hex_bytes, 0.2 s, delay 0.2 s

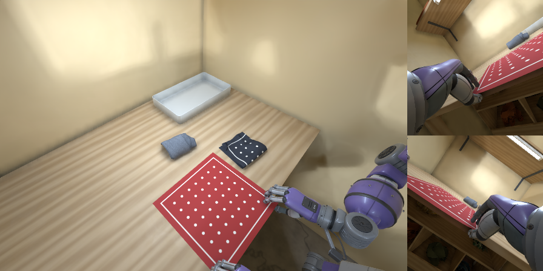R 230 590 257, -52 77 37, -62 -64 45, 20, tips 15 28 124, 21 62 126, 4 64 125, -13 62 122. L 59 591 73, -57 77 29, 68 64 -36, 20, tips 15 -28 124, 21 -62 125, 4 -64 125, -13 -66 121. Base. Camera 596, 1 72 69, 100 -2 0

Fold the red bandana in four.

8017FD7D7800800800F6E8018298008007D38028007D78018007CF8018028037DA800800800EFC7FB7E280080082F801800829801800821800800800800
